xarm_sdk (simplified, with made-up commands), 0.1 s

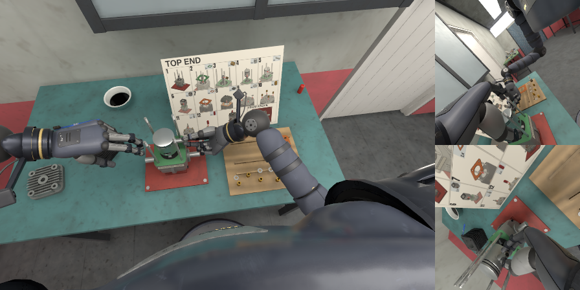R 428 -8 171, 14 99 -2, 17 -4 -98, 7, tips 15 36 124, 23 57 125, 7 58 125, -10 43 56, -22 42 51. L 360 141 284, 0 -42 -91, 0 91 -42, 74, tips 15 -2 125, 24 -91 125, 6 -91 125, -10 -40 66, -21 -39 60. Base. Head -16 63. Camera 111 -17 732, 43 -12 -89, -27 -96 0
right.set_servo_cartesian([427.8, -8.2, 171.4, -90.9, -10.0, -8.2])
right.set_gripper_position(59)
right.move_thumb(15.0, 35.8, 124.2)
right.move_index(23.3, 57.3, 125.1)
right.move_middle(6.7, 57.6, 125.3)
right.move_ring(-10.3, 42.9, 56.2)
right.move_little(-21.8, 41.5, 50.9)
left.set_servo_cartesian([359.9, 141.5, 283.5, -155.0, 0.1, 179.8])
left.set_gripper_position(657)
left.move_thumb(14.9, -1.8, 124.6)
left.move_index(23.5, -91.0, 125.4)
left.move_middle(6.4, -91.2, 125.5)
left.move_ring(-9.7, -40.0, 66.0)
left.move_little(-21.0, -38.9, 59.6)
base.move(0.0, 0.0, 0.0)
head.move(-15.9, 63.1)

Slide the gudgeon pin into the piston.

right.set_servo_cartesian([429.4, 0.6, 172.1, -91.0, -10.0, -8.2])
right.set_gripper_position(0)
right.move_thumb(16.6, 46.1, 121.1)
right.move_index(21.8, 50.4, 122.5)
right.move_middle(6.7, 53.2, 123.7)
right.move_ring(-10.4, 43.2, 56.0)
right.move_little(-21.3, 41.0, 51.4)
left.set_servo_cartesian([359.8, 141.5, 283.6, -155.0, 0.1, 179.8])
left.set_gripper_position(660)
left.move_thumb(14.9, -1.0, 124.6)
left.move_index(23.2, -91.5, 125.4)
left.move_middle(6.3, -92.0, 125.4)
left.move_ring(-9.8, -40.1, 65.3)
left.move_little(-20.8, -38.9, 59.6)
head.move(-16.0, 63.1)
